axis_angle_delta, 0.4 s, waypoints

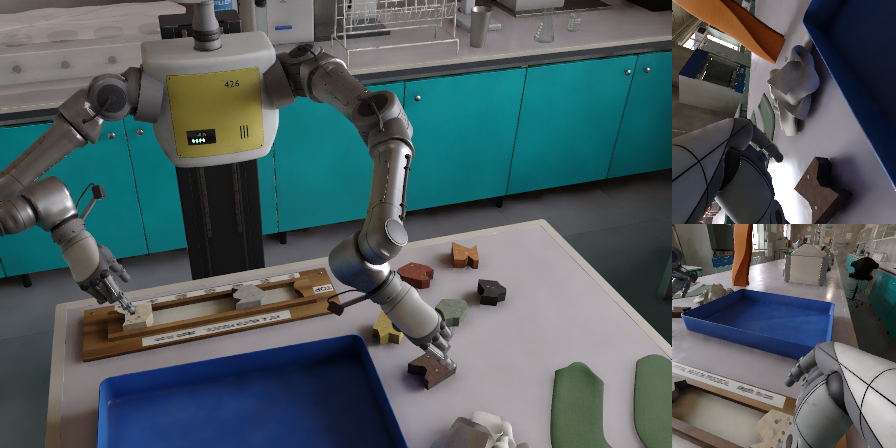R 539 -248 947, -5 50 -87, 100 2 -5, 56, tips 11 2 134, 16 100 136, 7 47 80, -11 44 71. L 824 281 921, -19 50 -85, -93 -36 -1, 56, tips 11 -1 134, 17 -101 136, 7 -47 80, -11 -43 71. Base. Camera 1639 -133 1799, -80 23 -56, 27 96 0

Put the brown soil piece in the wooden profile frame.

right position: 0.0 0.0 0.0; thumb: 0.0 0.0 0.0; index: 0.0 0.0 0.0; middle: 0.0 0.0 -0.1; ring: 0.0 0.0 0.0
left position: 0.0 -0.1 -2.0; gripper: 5.1; thumb: 0.1 -0.3 0.0; index: 0.0 0.4 0.0; middle: 0.0 0.0 0.0; ring: 0.0 0.0 0.0
base: 0.0 0.0 0.0
